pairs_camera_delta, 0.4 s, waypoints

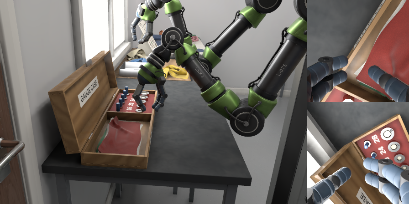R -67 -283 1211, -31 88 36, 82 44 -37, 17, tips 0 -18 145, 12 16 146, -12 16 147. L -13 16 930, -4 93 37, -92 11 -37, 27, tips 0 22 145, 12 -21 146, -12 -21 147. Base. Camera 464, 3 -93 -36

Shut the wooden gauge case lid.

R: position x=-54 y=+46 z=-142 rotation rx=+3.7 ry=-12.5 rz=-10.1 grip=+1 thumb thumb_x=+0 thumb_y=+0 thumb_z=+0 index index_x=+0 index_y=+0 index_z=+0 middle middle_x=+0 middle_y=+0 middle_z=+0 | L: position x=+74 y=+46 z=-107 rotation rx=+0.0 ry=-6.3 rz=-3.2 grip=+1 thumb thumb_x=+0 thumb_y=-1 thumb_z=+0 index index_x=+0 index_y=+0 index_z=+0 middle middle_x=+0 middle_y=+0 middle_z=+0 | base forward=+0 left=+0 turn_left=+0.0
